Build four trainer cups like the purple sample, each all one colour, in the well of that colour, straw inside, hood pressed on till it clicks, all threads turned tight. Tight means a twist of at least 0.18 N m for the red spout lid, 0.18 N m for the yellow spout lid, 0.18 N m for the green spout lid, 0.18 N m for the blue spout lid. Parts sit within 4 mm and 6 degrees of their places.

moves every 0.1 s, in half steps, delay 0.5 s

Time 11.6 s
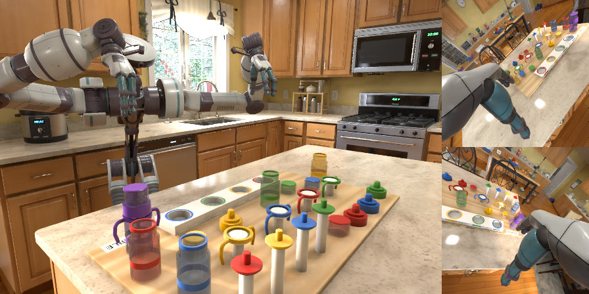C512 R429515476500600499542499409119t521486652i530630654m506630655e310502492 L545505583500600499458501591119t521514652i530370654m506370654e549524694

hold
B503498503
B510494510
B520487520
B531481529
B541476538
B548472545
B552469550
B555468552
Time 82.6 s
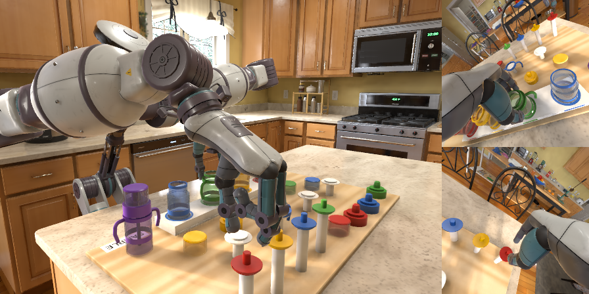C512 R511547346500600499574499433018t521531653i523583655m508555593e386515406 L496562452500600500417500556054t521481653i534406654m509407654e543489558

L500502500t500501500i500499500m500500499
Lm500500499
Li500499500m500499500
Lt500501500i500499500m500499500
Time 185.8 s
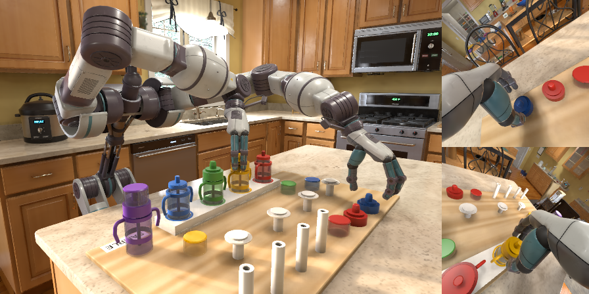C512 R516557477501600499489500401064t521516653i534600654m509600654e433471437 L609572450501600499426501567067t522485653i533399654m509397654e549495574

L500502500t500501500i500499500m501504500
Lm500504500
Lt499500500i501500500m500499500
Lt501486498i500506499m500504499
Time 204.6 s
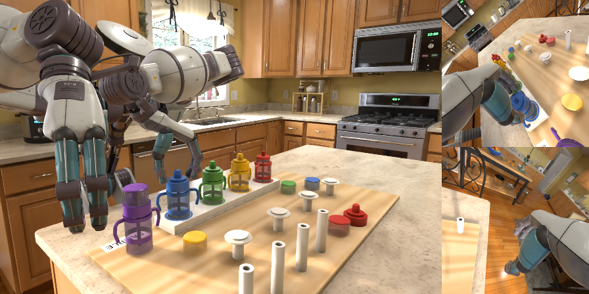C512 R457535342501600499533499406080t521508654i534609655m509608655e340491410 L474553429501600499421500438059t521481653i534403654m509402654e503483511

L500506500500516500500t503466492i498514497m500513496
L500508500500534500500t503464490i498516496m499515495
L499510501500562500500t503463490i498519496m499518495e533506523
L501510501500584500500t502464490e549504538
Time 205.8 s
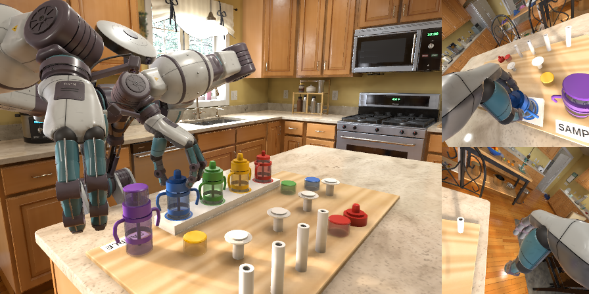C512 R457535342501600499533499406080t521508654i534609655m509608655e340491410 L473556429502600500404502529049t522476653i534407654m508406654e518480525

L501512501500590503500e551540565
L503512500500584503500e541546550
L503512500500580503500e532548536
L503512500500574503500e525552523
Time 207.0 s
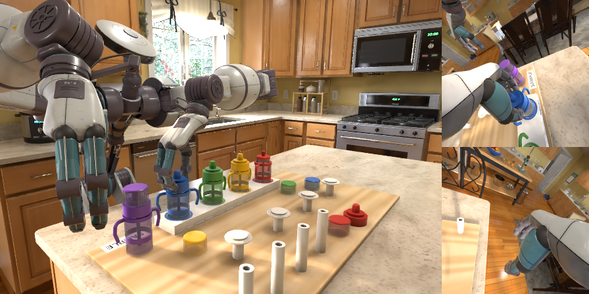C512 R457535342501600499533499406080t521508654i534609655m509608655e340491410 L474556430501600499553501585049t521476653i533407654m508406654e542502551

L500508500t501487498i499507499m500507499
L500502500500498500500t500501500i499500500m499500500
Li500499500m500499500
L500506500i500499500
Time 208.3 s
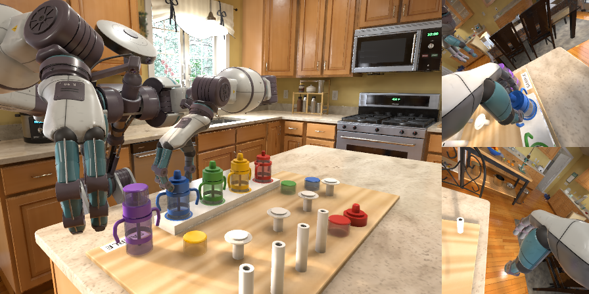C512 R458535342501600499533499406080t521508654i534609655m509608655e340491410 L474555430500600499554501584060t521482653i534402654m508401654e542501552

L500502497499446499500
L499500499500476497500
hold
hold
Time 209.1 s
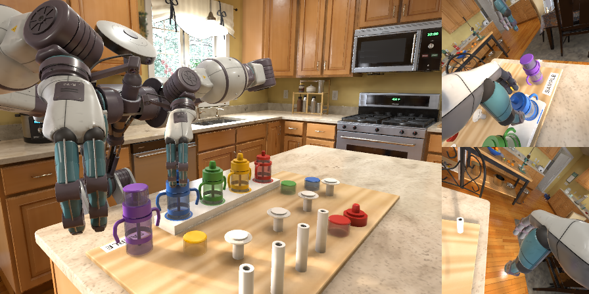C512 R457535342501600499533499406080t521508654i534609655m509608655e340491410 L474553429500600499481501598061t522483653i534401654m509402654e538489549

L503518500
L503508500t500496500i500505500m500505500
L500502500t499500500i500499500m500500501
L500504500500502500500t500487498i499505499m500505498
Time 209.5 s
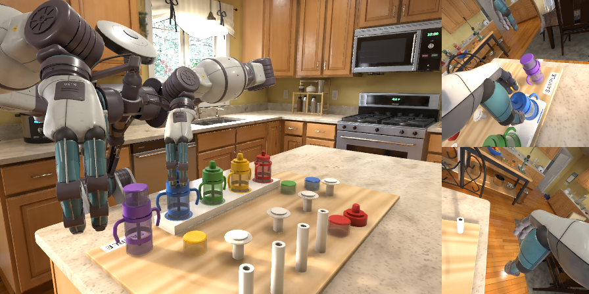C512 R457535342501600499533499406080t521508654i534609655m509608655e340491410 L474553430501600499481501598061t522483653i534401654m509402654e538489549

L500512500500514500500t502473495i499512498m499511497
L500520500500526500500t503464491i499518497m499516495e510514512
L500520500500532500500
L500520500501532501500t503464491i498519497m500517496
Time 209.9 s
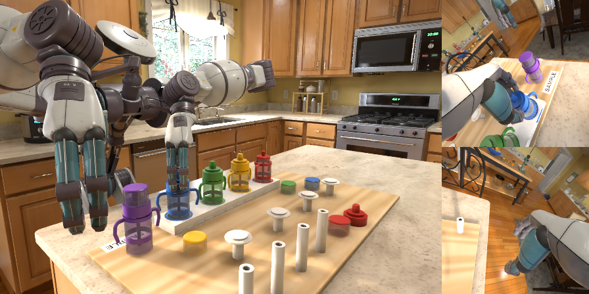C512 R457535342501600499533499406080t521508654i534609655m509608655e340491410 L474555429501600499482501598053t522480653i534406654m509407654e539491548

L501522499501534501500t504465491
L501526499501536501500i498518497
L501530499501538501500
L501534499503536500500e507532501
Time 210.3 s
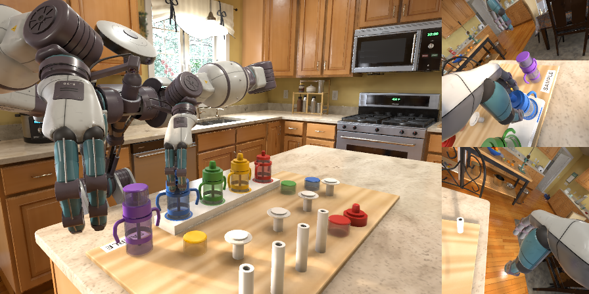C512 R457535342501600499533499406080t521508654i534609655m509608655e340491410 L474556430501600498494502600049t521477653i534407654m509408654e540492550

L500534500503532500500e504526498
L500534500503526500500
L500534500504516501500
hold
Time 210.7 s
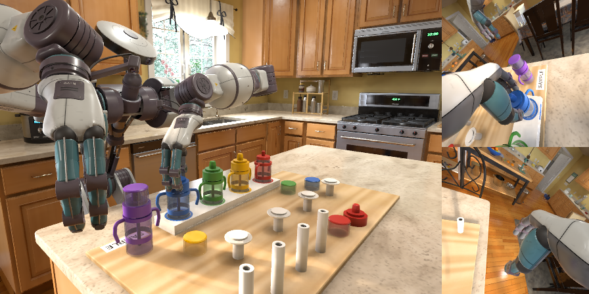C512 R457535343501600499533499406080t521508654i534609655m509608655e340491410 L474556429501600498519502598049t521477653i534407654m509408654e542497552

L501534501503502500500
hold
hold
L501532501503510500500
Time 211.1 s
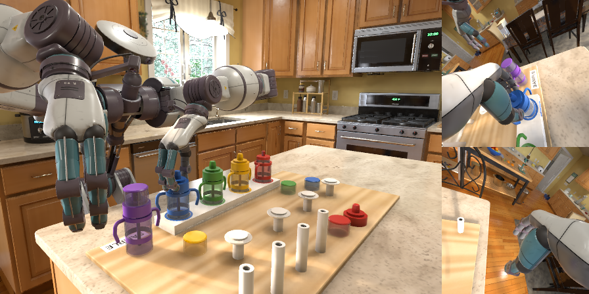C512 R457535343501600499533499406080t521508654i534609655m509608655e340491410 L474556429501600498539502592049t522476653i533407654m509408654e542500552

L501532501503518500500
L501532501503520500500
L501532501503518500500
L501532501503512500500
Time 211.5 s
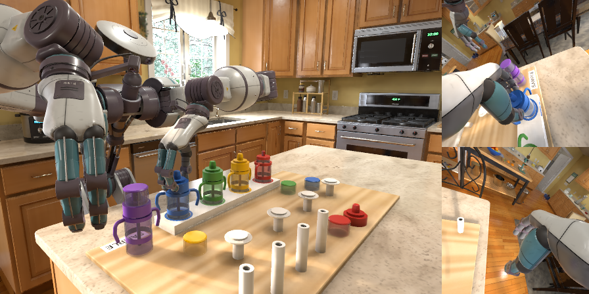C512 R457535343501600499533499406080t521508654i534609655m509608655e340491410 L474556429501600498540502592049t522476653i533407654m509408654e542500552

hold
hold
L500532503504506498500
L500532503504510498500
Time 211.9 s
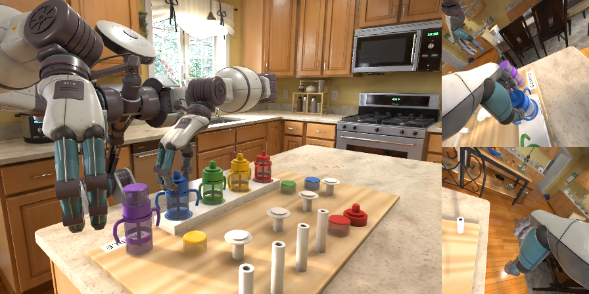C512 R457535342501600499533499406080t521508654i534609655m509608655e340491410 L474556429500600497549502587049t523476653i533406654m509408654e543504551

L501532501503512500500
L502532504503512500500
hold
hold
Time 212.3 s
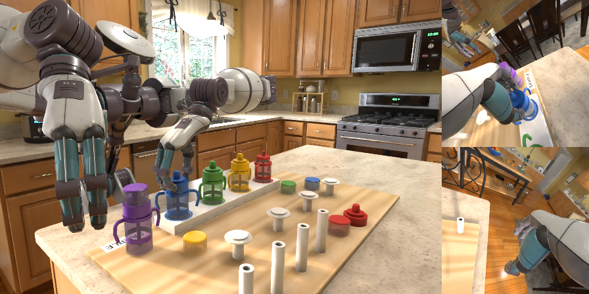C512 R457535343501600499533499406080t521508654i534609655m509608655e340491410 L474556429500600498552502586049t524476653i533406654m509408654e543504551

L500516503504496498500e499492499
L500504503504486498500e499474504
L500502503501476499500
L500502503501470499500
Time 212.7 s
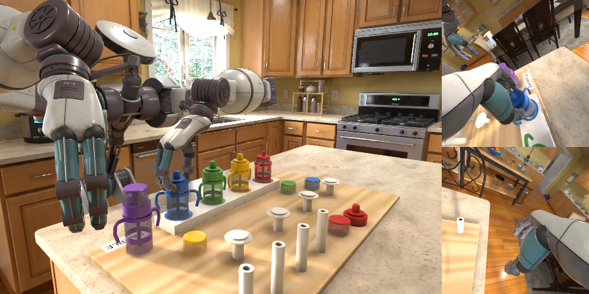C512 R457535342501600499533499406080t521508654i534609655m509608655e340491410 L474556429500600498557502582049t524476653i533406654m508408654e543506551

L501504501500468500500
L500504500500468500500
L500504500500466500500e493468499
L500504500501466499500
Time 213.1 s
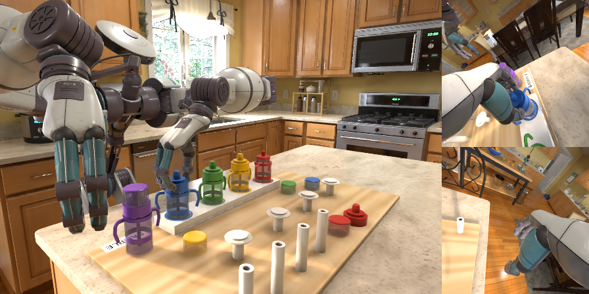C512 R457535342501600499533499406080t521508654i534609655m509608655e340491410 L474556429500600499551501586049t523476653i534406654m509408654e543502552

L500504500501466499500t504465490
L500504500500468500500e490474493
L500504500500468500500
L500504500501468499500
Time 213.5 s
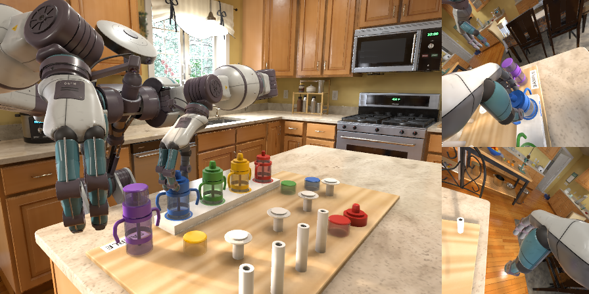C512 R457535342501600499533499406080t521508654i534609655m509608655e340491410 L474556429500600499529501596049t522476653i534406655m509408654e542496552

L500504500501480499500
Lt505465490
hold
hold
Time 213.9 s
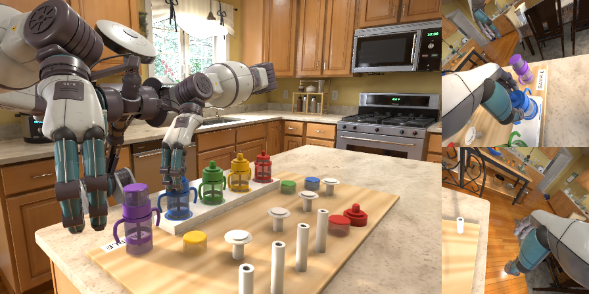C512 R457535342501600499533499406080t521508654i534609655m509608655e340491410 L474556429500600498506502600049t523476653i534406655m509408654e540491551

hold
Lt502475495i498514498m499512497
L500506500t500493499i500504499m500504499
Lt500501500i500499500m500499500
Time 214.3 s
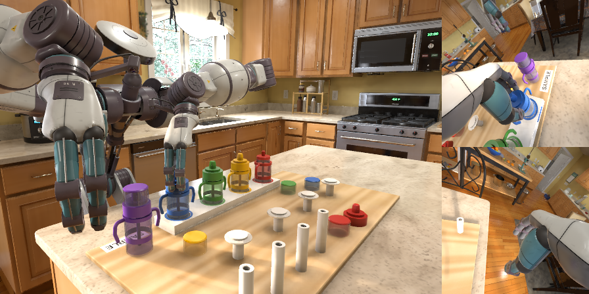C512 R457535342501600499533499406080t521508654i534609655m509608655e340491410 L474556429501600499494501600049t524476653i534406655m509408654e539489550

hold
Li500499500m500499500
Lt500500499m500499500
R501500501 L500500500t500502500i500498500m500497500
R512492508 L500482500500498500500t499507500i500494500m500493500
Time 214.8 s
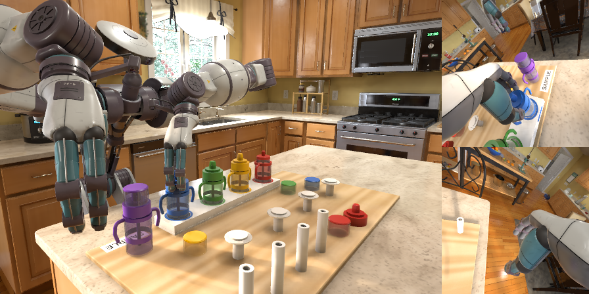C512 R457535342501600499533499406080t521508654i534609655m509608655e340491410 L474556429501600499494501600052t524478653i534405654m509407654e539489550

R527484518500498500500 L504462501t498510500i500490500m500491500
R552486536499496501500 L529448516t498507500i500493500e508474532
R575498552499496501500 L557448535i500498500e521476562
R589508563 L582456550i500502500e530486581
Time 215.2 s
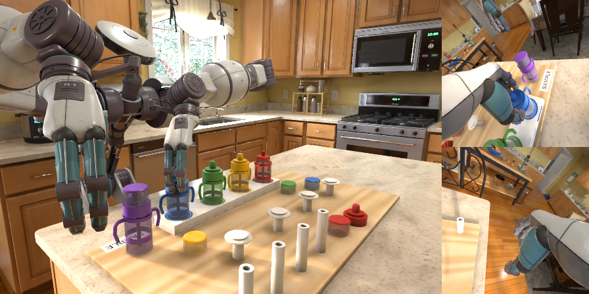C512 R457535342501600499533499406080t521508654i534609655m509608655e340491410 L474557429501600499494501600055t524479653i534403655m509405654e539489550

R594512564501496501500 L593468556t499500500e532500586
R582516556500484500500 L596478556501496501500e531504590
R572516546500470500500 L593482556501492501500e526506588
R568518545501464499500 L590482556500492500500e522506587
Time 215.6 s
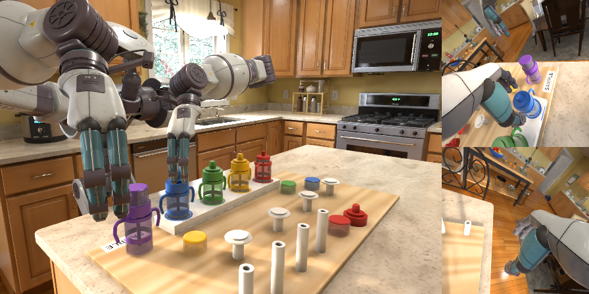C512 R467533349501600499535498406080t521508654i534609655m509608655e347488409 L480547433501600499493501600072t522488653i534395655m509396654e541485557

R573518551501462499500 L592482557501492499500e518506583
R581520557501464499500 L596486558501492499500e515510580
R586524560500466500500 L598488557500494500500e512512580
R589524560499468499500 L598490557500494500500e509514578
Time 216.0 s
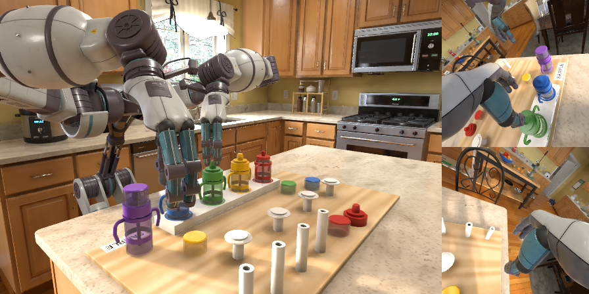C512 R486536361500600498546499411080t521508654i534609655m509608655e359487409 L500542445500600499490501599072t522488653i534396655m509396654e547485576

R589526560501470499500 L596490558501494501500e506514575
R588526559501472499500 L595490557503494500500e503512569
R588526559500474497500 L595488557501494499500e502516565
R588526559500476497500 L595490557500494500500e500518564
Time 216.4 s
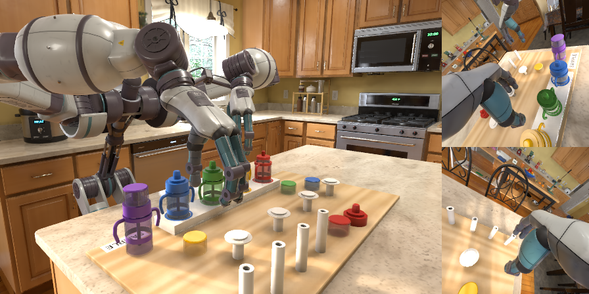C512 R502540373500600499567499426080t521508654i534609655m509608655e369488408 L520538457501600498485502599072t522488653i534397655m509396654e551488594

R586526560501476499500 L596490558500494500500e499518559
R586526560500476500500 L595492557500494500500e497516555
R588528559500478500500 L595492557501494499500e496514551
R588528559500478497500 L595492557501494499500e494510547
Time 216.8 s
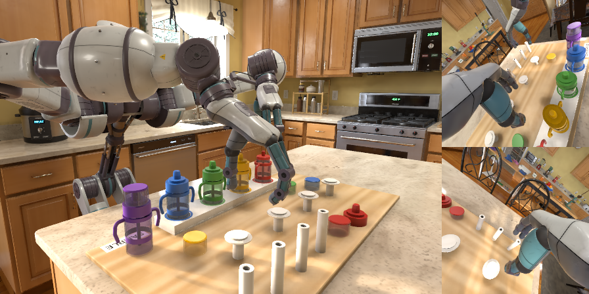C512 R521546385500600499582499442080t521508654i534609655m509608655e384490409 L540536470501600499481501598072t522488653i534397655m509396654e552491609

R588530559500476497500 L596492558500494500500e494508541
R588524559499476499500 L596492558500492500500
R586526560500478500500e581526533 L596492558501490499500
R588528559501478499500e582526539 L596496558501492499500
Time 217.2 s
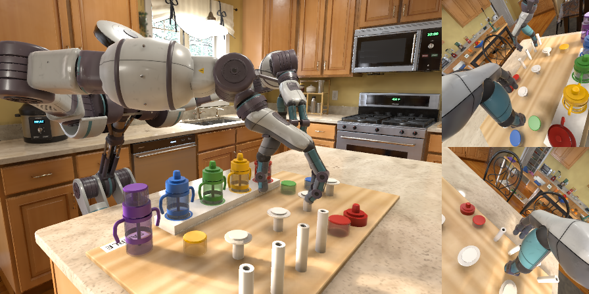C512 R540551398500600499590500457080t521508654i534609655m509608655e401493413 L561534482500600499477501597072t522488653i534397655m509396654e551494622

R588528559500478497500 L595496557500492500500
R588528559499478499500 L595498557
R586528560499478499500 L595500557e498512514
R582524556499478499500 L590502553e499504507
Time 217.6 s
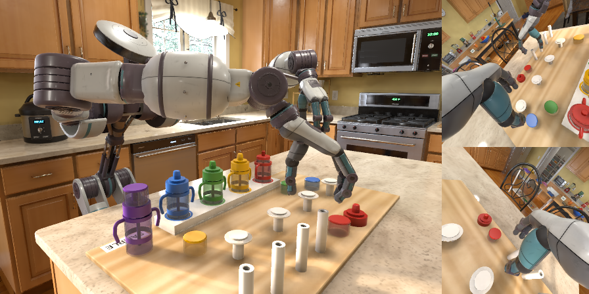C512 R559557411500600499596500473080t521508654i534609655m509608655e419499419 L581532495500600499471501596072t522488653i534397655m509396654e550497630

R572522549499480499500 L579504548
R555514535500486497500 L555508533501498499500
R533512523499492499500 L533512520
R514504508499496499500 L513508507
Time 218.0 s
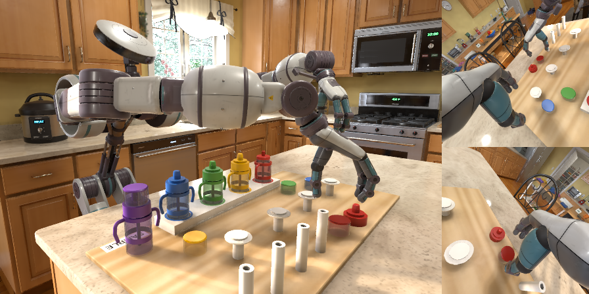C512 R578563423500600499599500490080t521508654i534609655m509608655e437506430 L602532507500600499468501595072t522488653i534397655m509396654e550499634

L501502501
R499500499
hold
hold
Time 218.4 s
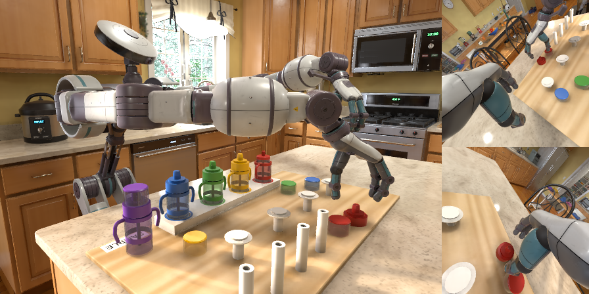C512 R590566432500600499600500501080t521508654i534609655m509608655e450512441 L615533515500600499467501594072t521488653i534397655m509396654e550501634

hold
R500516500t500502500i500497500m500497500e503500500
R499532499501502501500t500504500i500495500m500495500
R499546499m500495500
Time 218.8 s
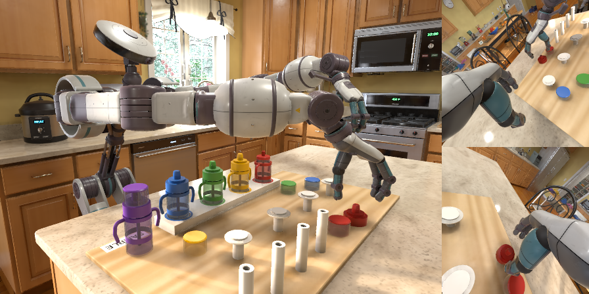C512 R590566432501600499600499502080t521508654i534609655m509608655e451512441 L615533515500600499467501594072t521488653i534397655m509396654e550501635

R500552500t500504500i500495500m500495500
R500548500i500495500m500495500
R500538500t500503500i500495500m500494500
R500526500t500503500i500495500m500494500
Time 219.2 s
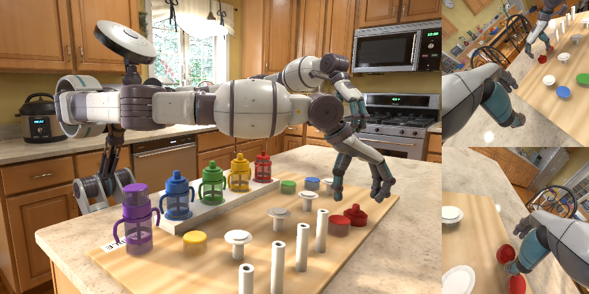C512 R590570432500600499600500501076t521510654i534606655m509606655e451513441 L615534515501600499467501594072t521488653i534397655m509396654e550501635

R500514500t500504500i500495500m500494500
R500506500t500504500i500495500m500494500
Rt500504500i500495500m500494500
Rt500504500i500495500m500494500 L500502500
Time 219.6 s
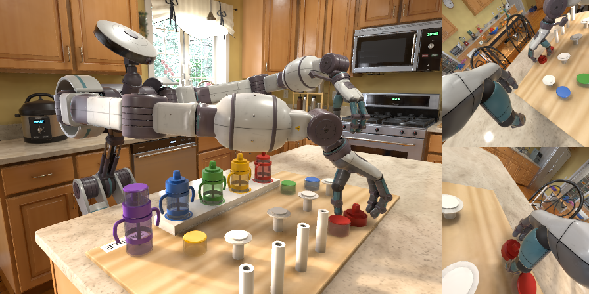C512 R590580432500600499600500501066t522513654i534600655m509599655e451519441 L615534515500600499467501594072t521488653i534397655m509396654e550501635

Rt500499500i500495500m500500499
Ri500495500
Rt500508499i500497500m500495499
Rt501524496i499492498m500488497
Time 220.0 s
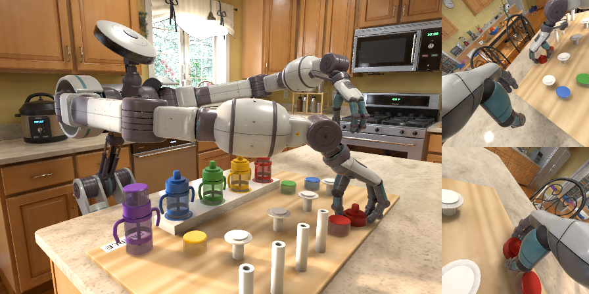C512 R590582432500600499600500501055t522518654i534593655m509592655e451520441 L615534515501600499467501594072t521488653i534397655m509396654e550501635

Rt503536492i498486496m500483495
R500498500t503538491i498483496m499482494
R497480503500496500500t503538491i498482496m499480494
R495458509500492500500e494472494
R481436526500488500500
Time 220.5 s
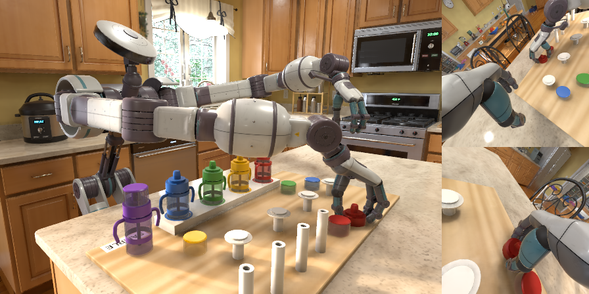C512 R590582432500600499600500501052t521518653i534589655m509590654e451520441 L615534515500600499467501594072t521488653i534397655m509396654e550501635

R466424545500486500500
R456432555500484500500
R455446556501480501500
R462464552501472501500e474488478
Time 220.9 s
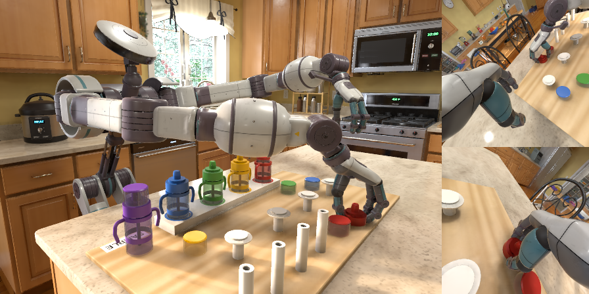C512 R590579432500600499600500503049t522520653i534589655m508589654e451518441 L615534515500600499467501594072t521488653i534397655m509396654e550501635

R467474546501464501500e483498486
R467478546503460503500e487508490
R464476549504460501500e487506490
R457478553501462501500
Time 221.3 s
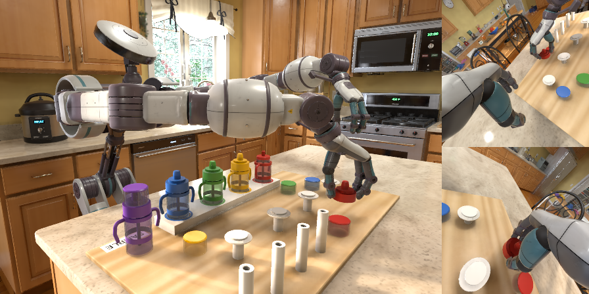C512 R583565442501600498599499514049t522519653i534589655m508589655e442510433 L615534515500600499467501594072t521488653i534397655m509396654e550501635

R453472561501462501500
R448474569503460503500
R445476572503460503500e488502492
R448476572501460501500e491494495
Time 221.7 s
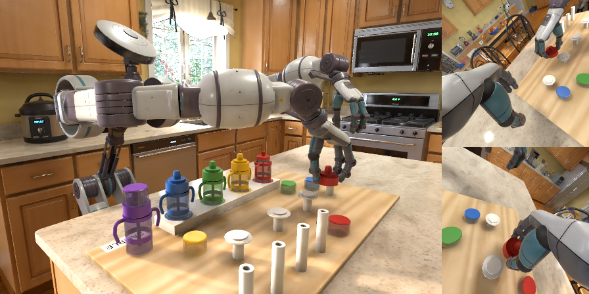C512 R576560451501600498594500535049t522519653i534589655m508589655e440509431 L615534515500600499467501594072t521488653i534397655m509396654e550501635

R451476569501460501500
R453480563501462501500
R458484556503462503500
R462486549502460504500e513504510
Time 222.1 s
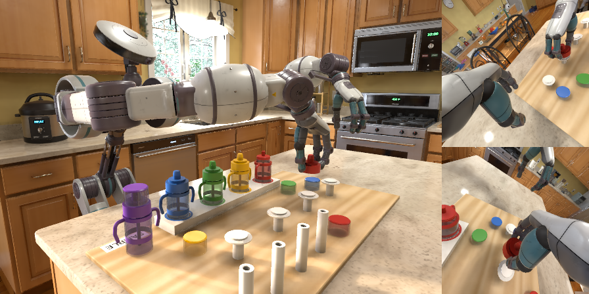C512 R565554465501600499578500563049t522519653i534589655m508589655e435510428 L615534515500600499467501594072t521488653i534397655m509396654e550501635

R467490546500460503500e516502512
R467488546501464501500e519502512
R464488549501468501500e512504508
R458492556500478503500e503502503
